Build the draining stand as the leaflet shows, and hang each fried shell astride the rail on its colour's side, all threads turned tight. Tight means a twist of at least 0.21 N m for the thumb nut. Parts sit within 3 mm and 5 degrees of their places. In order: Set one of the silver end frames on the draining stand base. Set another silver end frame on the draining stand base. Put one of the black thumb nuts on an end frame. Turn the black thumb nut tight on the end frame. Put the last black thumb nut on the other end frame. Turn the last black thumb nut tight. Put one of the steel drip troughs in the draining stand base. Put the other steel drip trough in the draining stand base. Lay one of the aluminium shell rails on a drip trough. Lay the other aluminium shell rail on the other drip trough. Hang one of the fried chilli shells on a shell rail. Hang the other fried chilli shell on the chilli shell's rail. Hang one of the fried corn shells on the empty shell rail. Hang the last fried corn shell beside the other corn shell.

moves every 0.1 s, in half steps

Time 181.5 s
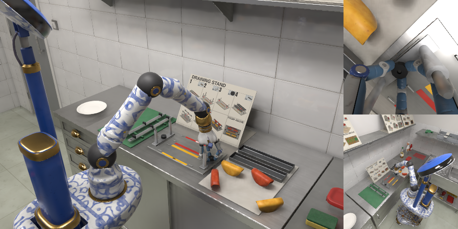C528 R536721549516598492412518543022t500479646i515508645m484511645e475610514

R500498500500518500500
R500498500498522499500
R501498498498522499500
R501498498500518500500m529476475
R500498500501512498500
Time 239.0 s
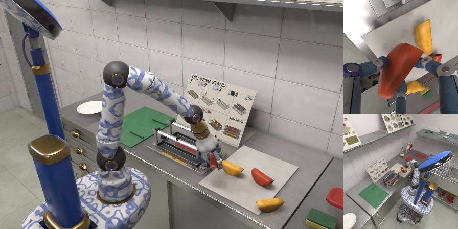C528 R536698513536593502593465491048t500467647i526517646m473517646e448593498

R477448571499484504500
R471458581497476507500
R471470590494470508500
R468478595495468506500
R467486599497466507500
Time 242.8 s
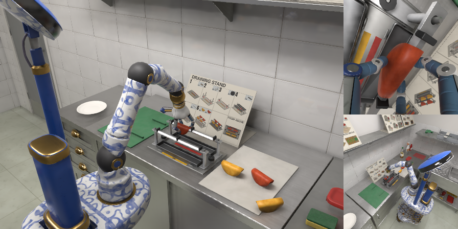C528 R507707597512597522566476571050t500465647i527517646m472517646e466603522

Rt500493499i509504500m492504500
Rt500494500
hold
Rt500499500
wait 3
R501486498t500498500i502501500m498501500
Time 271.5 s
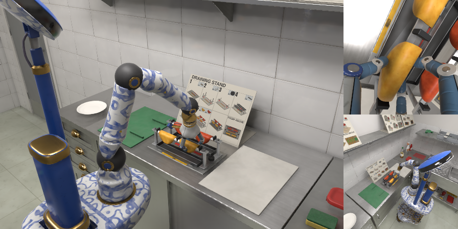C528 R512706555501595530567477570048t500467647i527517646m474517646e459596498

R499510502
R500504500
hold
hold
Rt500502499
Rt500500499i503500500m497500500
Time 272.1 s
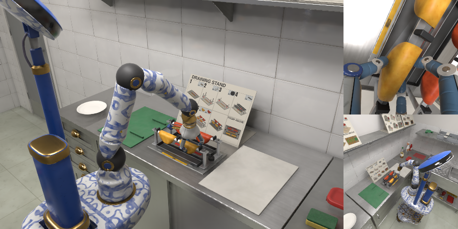C528 R512707555502595530567477570048t500467647i527517646m474517646e460596498

Rt500496499i506502500m494502500
Rt500493500i508503501m492503501
Ri506503500m493503500
Rm496502500
hold
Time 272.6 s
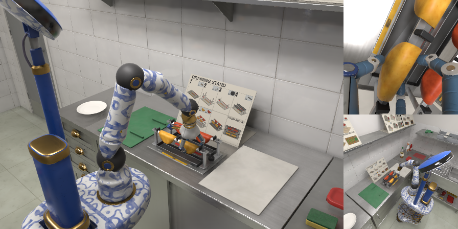C528 R512707555502595530567477570065t500460647i535520646m465520646e460596498

Rt500499500
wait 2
R500486500t500495500i505503500m495503500
R500470500t500489500i510506500m490505500
R498450499t500489500i510506500m490506500
R497436497
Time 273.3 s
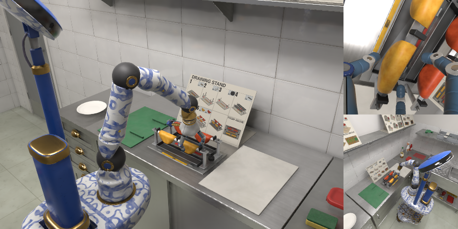C528 R512702555502595530567477570080t500452647i541524647m459524647e455595498

R493424492m497502500
R487420484502498501500
R474422472
R464426461
R460434457
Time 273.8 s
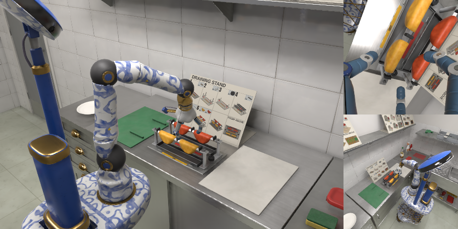C528 R507680549502595531567476570090t500447647i546527646m454527647e436592500

R463446460
R472464467499500502500
R482478478
R492490488
R498496496
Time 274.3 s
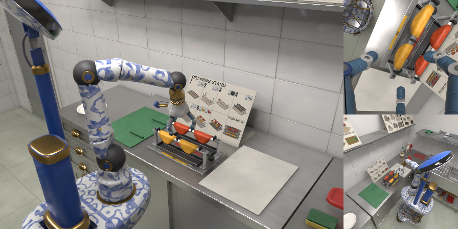C528 R501671542502595531567476570090t500447647i546527646m454527647e423593501

hold
hold
hold
hold
hold
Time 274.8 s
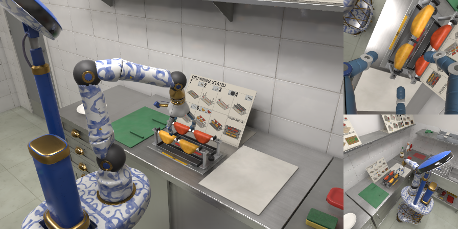C528 R501671542502595530567476570090t500447647i546527646m454527647e423593501

hold
hold
hold
hold
hold
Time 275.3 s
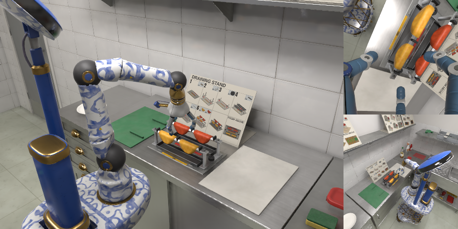C528 R501671542501595530567476570090t500447647i546527646m454527647e423593501

done
